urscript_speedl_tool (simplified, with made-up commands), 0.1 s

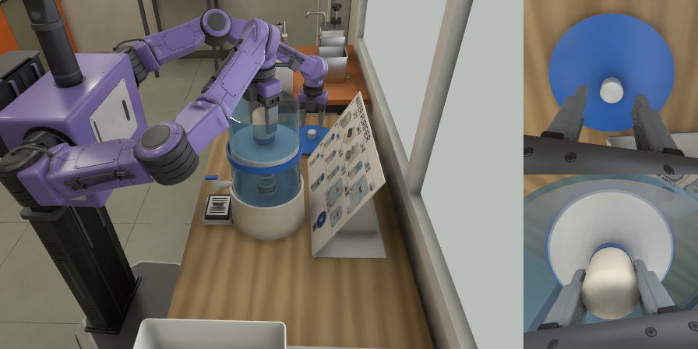R -22 533 851, 0 100 0, 61 0 -79, 53. L 141 773 1215, 0 100 0, 95 0 -31, 53. Base. Camera 850, -3 63 77, 100 5 0

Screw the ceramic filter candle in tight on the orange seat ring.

right: speedl(in_tool([0.000, 0.000, 0.000, 0.00, 0.00, 2.05]), a=5)
right: rq_move(138)
left: speedl(in_tool([0.001, 0.002, 0.109, 0.00, 0.00, 0.00]), a=5)
left: rq_move(110)
set_base([0.000, 0.000, 0.00])
